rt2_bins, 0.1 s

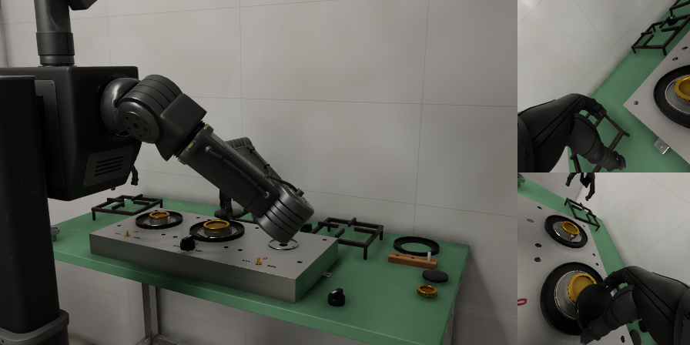R 459 -114 131, 0 -1 -100, 75 66 0, 66, tips 13 -3 105, 20 76 106, 5 76 106, -8 36 47, -18 35 43. L 494 292 151, 0 0 -100, -99 14 0, 68, tips 13 1 105, 20 -79 105, 5 -79 105, -8 -34 55, -18 -33 50. Base. Camera -585 -784 521, 85 47 -22, 48 -88 -1

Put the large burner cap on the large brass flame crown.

0 129 133 123 128 129 133 90 128 128 128 128 128 128 128 128 128 128 128 128 128 128 128 128 128 128 128 128 128 39 128 128 128 128 128 128 128 128 128 128 128 128 128 128 128 128 128 128
